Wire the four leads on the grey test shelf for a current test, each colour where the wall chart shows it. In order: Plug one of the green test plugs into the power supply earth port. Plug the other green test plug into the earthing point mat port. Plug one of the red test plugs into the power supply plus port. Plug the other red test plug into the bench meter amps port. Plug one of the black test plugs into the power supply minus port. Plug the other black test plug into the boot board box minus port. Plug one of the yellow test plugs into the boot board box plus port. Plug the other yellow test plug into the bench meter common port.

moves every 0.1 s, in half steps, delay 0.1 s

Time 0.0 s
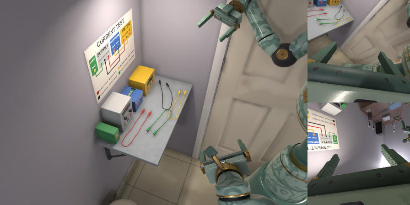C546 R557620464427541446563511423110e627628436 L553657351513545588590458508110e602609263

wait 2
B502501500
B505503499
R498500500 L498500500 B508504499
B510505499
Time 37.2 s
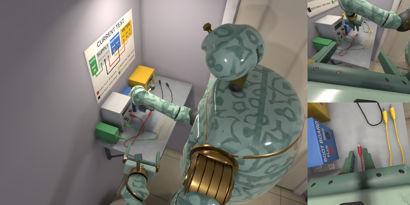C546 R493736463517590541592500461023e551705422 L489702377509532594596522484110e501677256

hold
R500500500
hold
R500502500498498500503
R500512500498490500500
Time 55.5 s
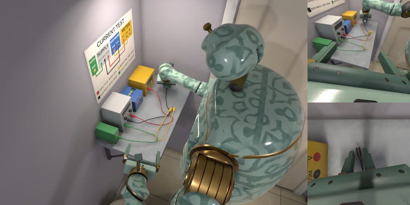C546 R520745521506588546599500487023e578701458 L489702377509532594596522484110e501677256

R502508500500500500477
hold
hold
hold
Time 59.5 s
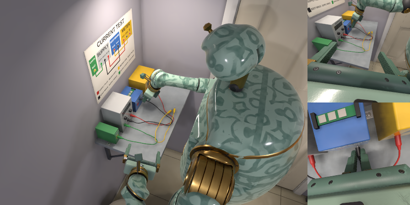C546 R485737483459590517538500592011e579696466 L489702377509532594596522484110e501677256

R475500512
R477500512
R485498507
R496498504
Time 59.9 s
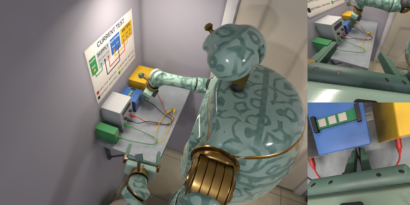C546 R484738483460590516538500593011e576696466 L490702377509532594596522484110e501677256

R504498500
R506498498
hold
hold
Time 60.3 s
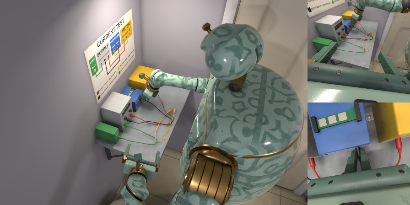C546 R484738483459589517538500592011e578696466 L489702378509532594596522484110e501677256

R502498498500500500512
hold
hold
hold
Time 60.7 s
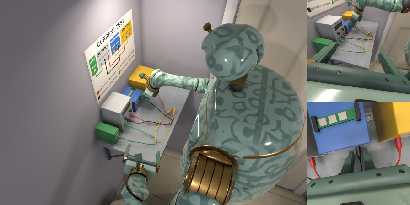C546 R484738483458589517538500592023e578696466 L489702377509532594596522484110e501677256

Re503492510
R500498500e506478531
Re504466546
R500498502e504462548
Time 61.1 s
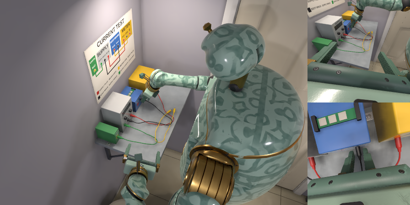C546 R484738483459589517538500592023e579694469 L489702377509532594596522484110e501677256

R506492500500502500500e507464541
R517476493500508500500e514476525
R527464488500520500500
R529470488500540500500
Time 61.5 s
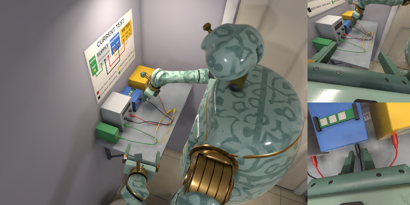C546 R487734482460589519543500590023e581687477 L489702378509532594596522484110e501677256

R529480488500556500500
R529486486500564500500
R531488486500566500500
R533490484500564500500
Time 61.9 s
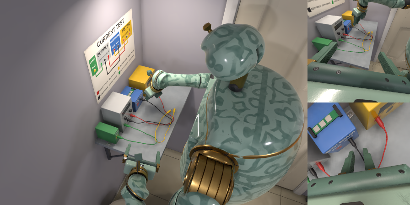C546 R494730479472590535579501561023e580694469 L489702377509532594596522484110e501677256

R535492485500564498500
R537496483502566498500
R540498481502566498500
R542498481500564498500
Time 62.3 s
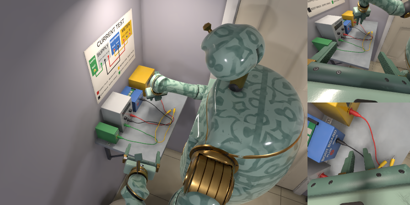C546 R501729476489590543597501523023e576701458 L489702377509532594596522484110e501677256

R544500479500564498500e466530395
R544504479502566498500e465520401
R542510481502566498500e465512405
R542514481500564498500e465504413
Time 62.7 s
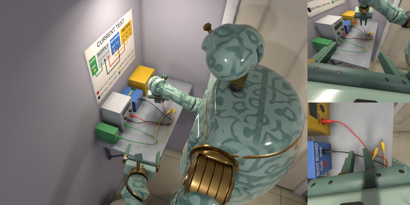C546 R510729472512590542595501470023e568708431 L489702377509532594596522484110e501677256

R540518481500562498500
R535522483500552498500
R523518488500530498500e494498475
R510508495500512498500
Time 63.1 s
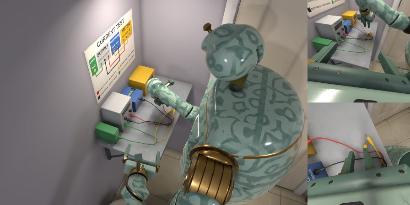C546 R517733470526590535579500439023e563708421 L489702377509532594596522484110e501677256

hold
R500500500500500500500
hold
R506502498498498502497
R520508496494492504497
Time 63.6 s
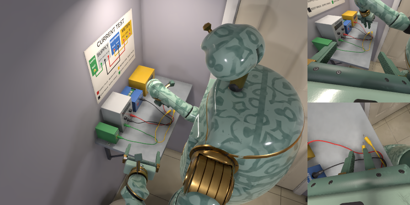C546 R518733469527590534578500437021e564708420 L489702377509532594596522484110e501677256

R528518496494488506500e544506499
R520538500496492504500e542506505
R508548503498496502500e529504510
R502544502e518502505
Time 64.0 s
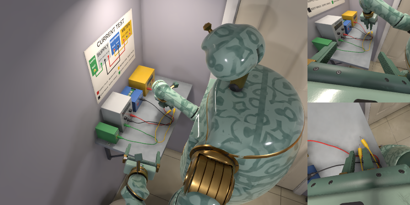C546 R522738469523592532581500442020e571709421 L489702377509532594596522484110e501677256

R500534500e510500499
R500522498e506500498
R500512498e502500496
R496506496e497500490
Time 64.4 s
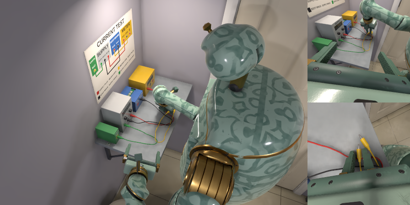C546 R522746469523592532582500442020e574709421 L489702377509532594596522484110e501677256

R495502492e495498488
R496502494e497500492
R498504496e500500498
hold
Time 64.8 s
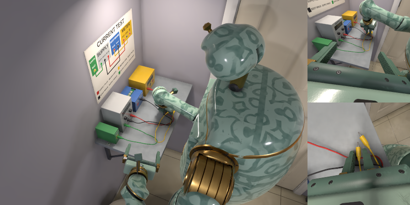C546 R521747468522592532582500442020e573709419 L489702377509532594596522484110e501677256

hold
R500500498498500500480
hold
hold
